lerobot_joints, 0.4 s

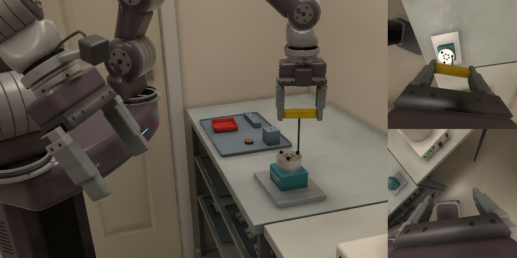R joints 27 -19 7 144 39 30 118, 321 -245 280, 47 11 -87, 8 -99 -8, 94. L joints 7 18 24 89 0 49 -81, 464 238 189, -1 0 -100, 96 28 0, 75. Torso joints 697. Base. Camera 601 -594 503, -41 83 -38, 91 41 -7
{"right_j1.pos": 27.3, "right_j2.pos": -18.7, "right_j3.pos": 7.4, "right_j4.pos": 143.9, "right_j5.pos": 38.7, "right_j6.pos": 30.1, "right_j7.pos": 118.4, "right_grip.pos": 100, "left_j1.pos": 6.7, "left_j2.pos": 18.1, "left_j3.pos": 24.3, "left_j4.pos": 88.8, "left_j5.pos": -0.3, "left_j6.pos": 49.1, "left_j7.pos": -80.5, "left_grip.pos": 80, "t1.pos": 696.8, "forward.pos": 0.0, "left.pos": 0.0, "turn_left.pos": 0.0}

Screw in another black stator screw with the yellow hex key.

{"right_j1.pos": 27.2, "right_j2.pos": -18.7, "right_j3.pos": 7.3, "right_j4.pos": 143.8, "right_j5.pos": 38.6, "right_j6.pos": 30.1, "right_j7.pos": 118.6, "right_grip.pos": 100, "left_j1.pos": 6.8, "left_j2.pos": 18.6, "left_j3.pos": 24.5, "left_j4.pos": 88.6, "left_j5.pos": -0.1, "left_j6.pos": 48.7, "left_j7.pos": -134.0, "left_grip.pos": 69, "t1.pos": 696.5, "forward.pos": -0.1, "left.pos": 0.0, "turn_left.pos": 0.0}
